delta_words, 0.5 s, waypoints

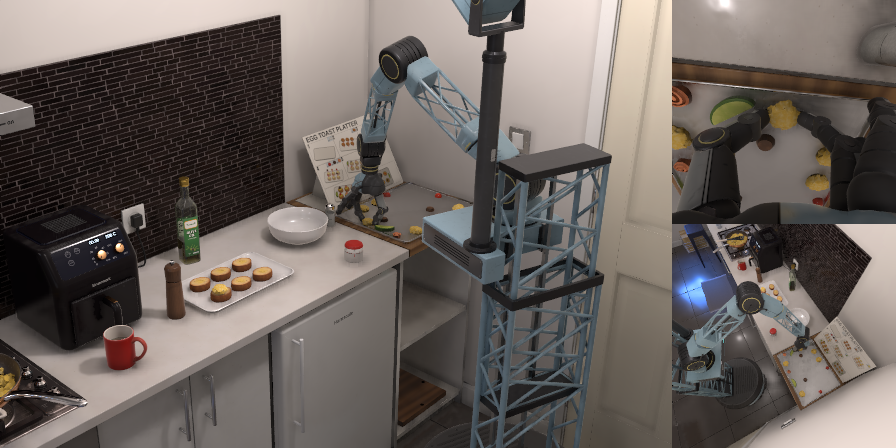R 118 1325 2926, -1 100 1, -78 -1 63, 36, tips 0 -31 176, 30 112 167, 0 28 178, -30 113 166. Camera 1354, 0 42 91, 100 0 0

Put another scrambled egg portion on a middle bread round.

R left 3 up 69 near 5 close 15t500503499i500500500m500494499r500497502
